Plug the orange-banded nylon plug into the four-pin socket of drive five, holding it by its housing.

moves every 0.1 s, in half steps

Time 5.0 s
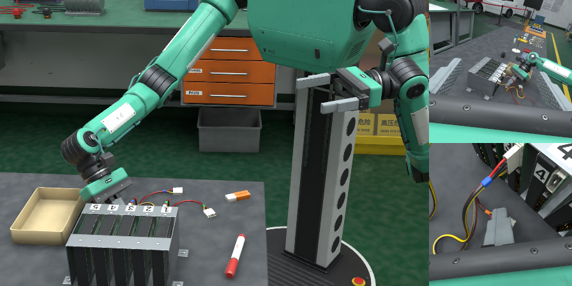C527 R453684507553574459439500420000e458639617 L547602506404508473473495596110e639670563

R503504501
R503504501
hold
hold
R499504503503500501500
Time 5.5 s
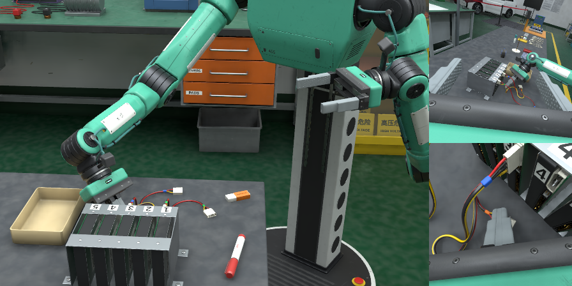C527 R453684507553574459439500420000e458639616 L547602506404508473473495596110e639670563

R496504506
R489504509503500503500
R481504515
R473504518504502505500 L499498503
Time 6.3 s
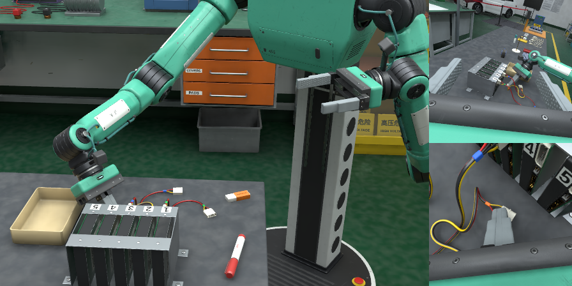C527 R446684511550578462439500420000e455637618 L548602506404508473473495596110e640670563

R473504518504500505500
R473504518505500506500e496494500
R473504518e498498501
R477500517502500505500e494494501
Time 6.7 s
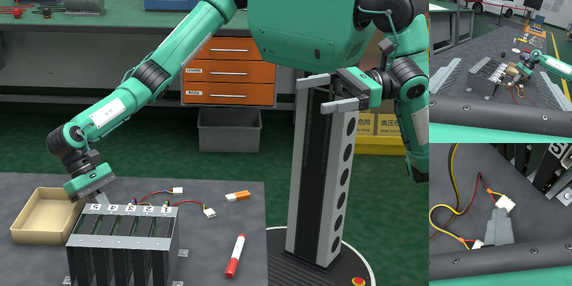C527 R440685514548580464439501420000e453636619 L547602506404508473473495596110e639670563

R479496516502500505500
R482492514502500504500
R483492512503500503500 L500498504
R487484510 L499498503
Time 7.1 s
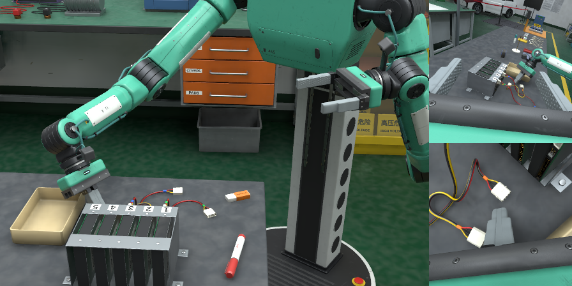C527 R436684517545583466440500420000e451635620 L547602506404508473473495596110e640670563

R489476509
R483464516
R478454521
R474450525
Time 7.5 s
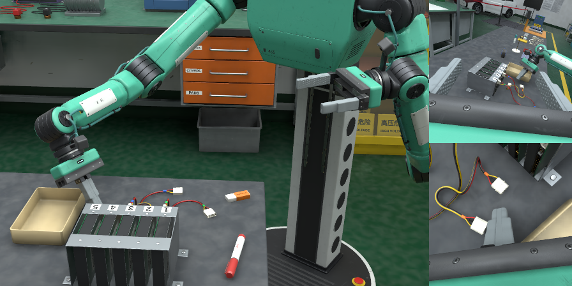C527 R432677520545583466439500420000e448633623 L547602506404508473473495596110e640670563

R472452526
R476464520
R486478513
R496490506
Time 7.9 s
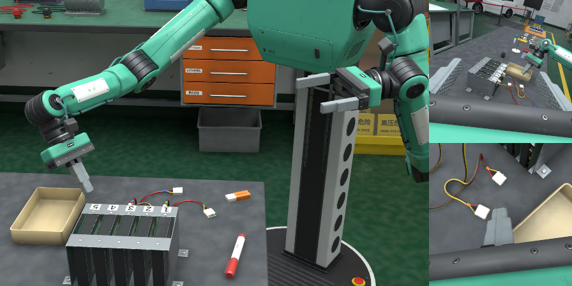C527 R427670523545583466439500420000e444631625 L547602506404508473473495596110e640670563

hold
hold
hold
R503500503498504501500
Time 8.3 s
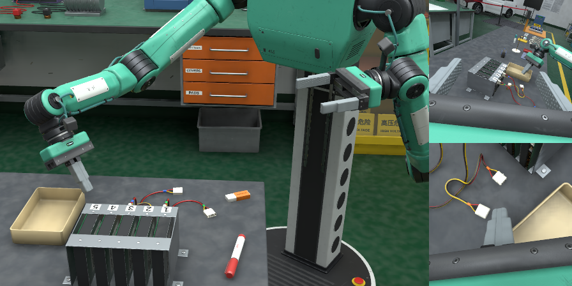C527 R427669523545583466439500421000e444630625 L547602506404508473473495596110e640670563

R507502501498510501500
R512504497497518499500
R518504492497526497510e516534517
R521510493495530498506
